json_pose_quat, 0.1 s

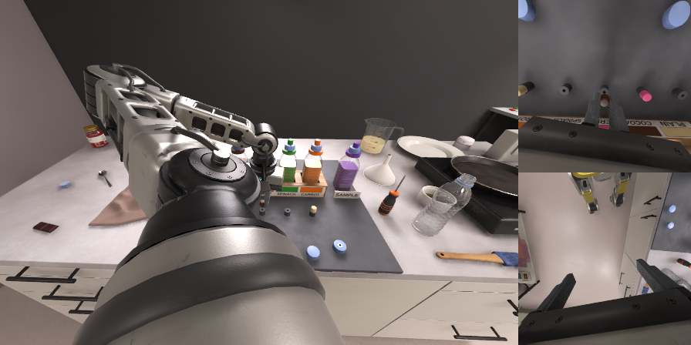R 340 -71 380, 0 0 -100, 0 100 0, 110. L 182 451 64, 0 0 -100, -88 48 0, 15. Base. Head 74 37. Camera 65 84 463, 22 77 -60, 96 -28 0
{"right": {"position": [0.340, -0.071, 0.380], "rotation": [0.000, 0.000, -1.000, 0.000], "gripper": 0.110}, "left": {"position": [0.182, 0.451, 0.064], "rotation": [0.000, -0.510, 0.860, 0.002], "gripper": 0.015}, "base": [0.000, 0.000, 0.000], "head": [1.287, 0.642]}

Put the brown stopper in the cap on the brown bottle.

{"right": {"position": [0.340, -0.072, 0.380]}, "left": {"position": [0.178, 0.464, 0.106], "rotation": [0.000, -0.558, 0.830, 0.002], "gripper": 0.000}, "head": [1.285, 0.642]}
